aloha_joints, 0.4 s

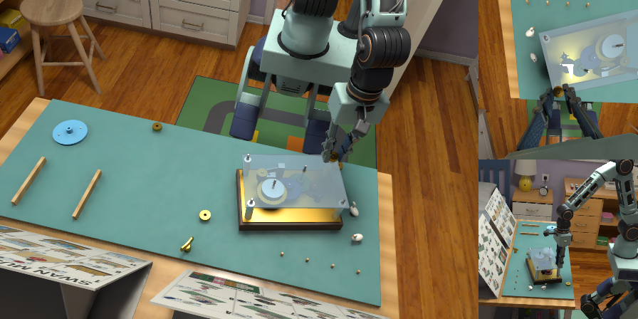R joints -6 14 13 122 -4 44 4, 397 120 130, 0 0 -100, 31 -95 0, 24. Torso joints 280. Base. Camera 980 -31 772, -61 -7 -79, -22 97 9
[-0.102, 0.240, 0.235, 2.137, -0.078, 0.768, 0.069, 0.18, 0.280, 0.000, 0.000, 0.000]

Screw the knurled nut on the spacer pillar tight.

[-0.224, 0.234, 0.097, 2.139, -0.030, 0.770, 0.870, 0.00, 0.280, 0.000, 0.000, 0.000]
